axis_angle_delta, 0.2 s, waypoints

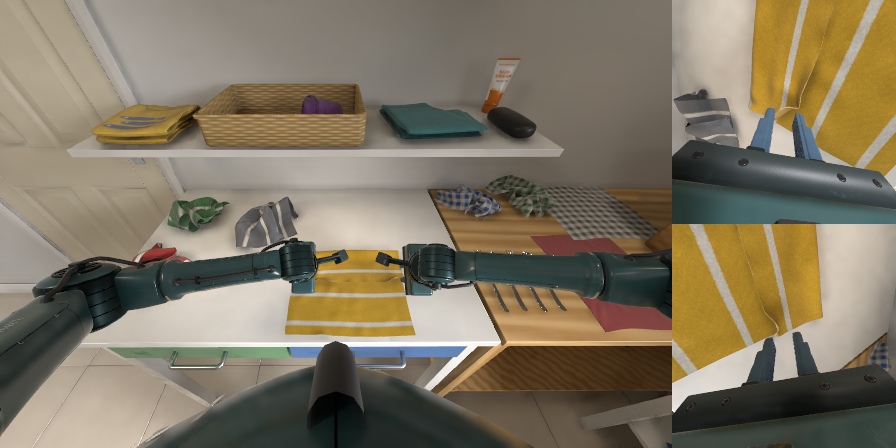R 485 -182 880, 52 0 -85, 85 -1 52, 24. L 487 71 885, 52 0 -85, -85 -1 -52, 25. Base. Head 0 43. Camera 112 0 1404, 73 0 -68, 0 -100 0

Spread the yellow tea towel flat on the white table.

right position: -2.4 0.1 1.0; rotation: 0.00 1.00 0.00 6.5; gripper: 2.8
left position: -2.4 0.7 1.0; rotation: 0.00 1.00 0.00 6.5; gripper: 2.8
base: 0.0 0.0 0.0
head: 0.1 -0.2
